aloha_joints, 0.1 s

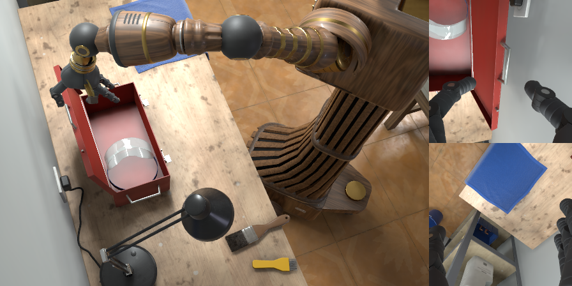R joints 112 -21 5 9 -115 -66, 666 19 1393, 0 0 -100, 0 100 0, 126, tips 0 -75 145, 23 74 147, 0 74 147, -23 74 147. L joints -38 140 62 -40 62 31, 619 635 1267, 18 19 -97, 67 70 26, 56, tips 0 38 145, 23 -102 129, 0 -36 147, -23 -102 129. Torso joints 845. Camera 102 1158 2409, 11 -45 -89, -91 -41 9
[-0.660, 2.439, 1.077, -0.693, 1.086, 0.535, 0.45, 0.000, 0.038, 0.145, 0.023, -0.102, 0.129, 0.000, -0.036, 0.147, -0.023, -0.102, 0.129, 1.947, -0.373, 0.093, 0.148, -2.012, -1.158, 1.00, 0.000, -0.075, 0.145, 0.023, 0.074, 0.147, 0.000, 0.074, 0.147, -0.023, 0.074, 0.147, 0.845]

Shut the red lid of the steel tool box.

[-0.660, 2.439, 1.080, -0.697, 1.083, 0.537, 0.45, 0.000, 0.038, 0.145, 0.023, -0.102, 0.130, 0.000, -0.036, 0.147, -0.023, -0.102, 0.130, 1.914, -0.374, 0.154, 0.138, -2.043, -1.153, 1.00, 0.000, -0.075, 0.145, 0.023, 0.074, 0.147, 0.000, 0.074, 0.147, -0.023, 0.074, 0.147, 0.845]
